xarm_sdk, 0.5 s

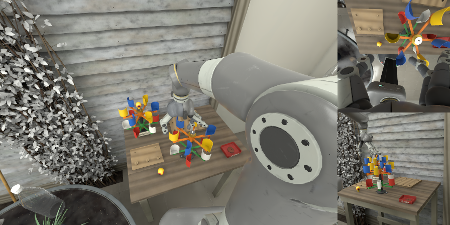R 464 88 334, 0 0 -100, 22 -97 0, 95, tips 0 -66 176, 30 122 160, 0 52 178, -30 125 157. Base. Camera 23 154 841, 74 -3 -68, -4 -100 0
arm.set_servo_cartesian([464.2, 87.7, 333.7, 179.8, 0.1, 12.8])
arm.set_gripper_position(528)
arm.move_thumb(0.0, -66.0, 176.2)
arm.move_index(30.3, 121.6, 159.8)
arm.move_middle(0.0, 51.9, 177.9)
arm.move_ring(-30.3, 125.1, 156.7)
base.move(0.0, 0.0, 0.0)

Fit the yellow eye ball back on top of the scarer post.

arm.set_servo_cartesian([434.0, 130.3, 302.7, 180.0, 0.2, 75.2])
arm.set_gripper_position(355)
arm.move_thumb(0.0, -48.5, 176.2)
arm.move_index(30.3, 124.7, 156.5)
arm.move_middle(0.0, 36.1, 178.0)
arm.move_ring(-30.3, 124.2, 156.6)
